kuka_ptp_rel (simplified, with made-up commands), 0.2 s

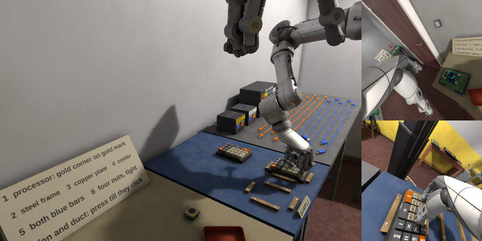R joints 9 84 -60 132 88 -42 -76, 253 -335 35, 0 -1 -100, -34 94 -1, 10, tips 17 32 123, 18 71 124, 7 47 76, -11 43 68. L joints 98 46 -63 85 -108 88 -121, 673 47 521, 0 0 -100, -100 0 0, 104, tips 9 10 133, 25 -112 135, 6 -113 135, -11 -113 131. Torso joints 861. Base. Camera 874 288 542, -28 -89 -36, -95 32 -4

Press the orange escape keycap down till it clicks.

R: PTP_REL {A1 0.49, A2 1.32, A3 0.80, A4 0.56, A5 3.12, A6 -0.15, A7 -1.58}
R: GRIP(10.7)
R: SET_thumb({thumb_x 0.6, thumb_y -0.3, thumb_z -1.0})
R: SET_middle({middle_x 0.0, middle_y -0.2, middle_z 1.8})
R: SET_ring({ring_x 0.0, ring_y 0.1, ring_z 1.0})
